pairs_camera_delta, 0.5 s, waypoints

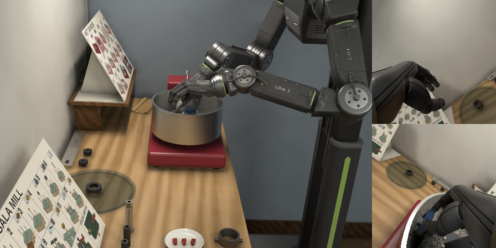R 14 -56 1568, -4 98 21, -100 -3 -7, 8, tips 14 25 104, 13 52 106, 5 38 53, -9 36 47, -18 35 43. L -23 -52 1333, -61 73 30, 79 55 27, 22, tips 12 -22 104, 18 -57 106, 3 -57 106, -11 -58 102, -23 -59 92. Base. Camera 795, 5 -91 -40

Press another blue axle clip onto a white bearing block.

R: position x=+1 y=+7 z=+4 rotation rx=+0.0 ry=-2.3 rz=+0.8 grip=-8 thumb thumb_x=+1 thumb_y=+15 thumb_z=-5 index index_x=+2 index_y=-15 index_z=-6 middle middle_x=+0 middle_y=+0 middle_z=+0 ring ring_x=+0 ring_y=+0 ring_z=+0 little little_x=+1 little_y=+0 little_z=+0 | L: position x=+0 y=+0 z=+0 rotation rx=-0.1 ry=+0.0 rz=+0.1 index index_x=+0 index_y=+0 index_z=+0 middle middle_x=+0 middle_y=+0 middle_z=+0 little little_x=-1 little_y=+0 little_z=+0 | base forward=+0 left=+0 turn_left=+0.0
